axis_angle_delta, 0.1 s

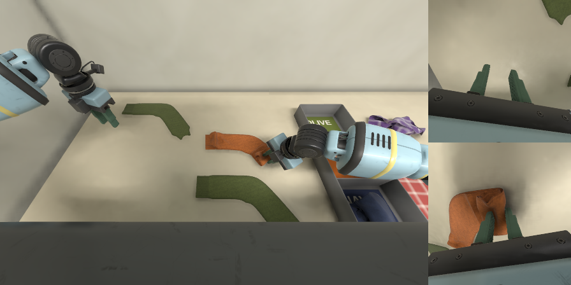R 477 -211 821, 31 21 -93, -79 -50 -37, 21. L 523 344 974, 1 -1 -100, -33 -94 1, 36. Base. Head 0 54. Camera 166 0 1346, 59 0 -81, 0 -100 0

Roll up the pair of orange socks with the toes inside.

right position: 0.2 0.1 -0.1; gripper: 1.2
left position: 0.0 0.0 0.0
base: 0.0 0.0 0.0
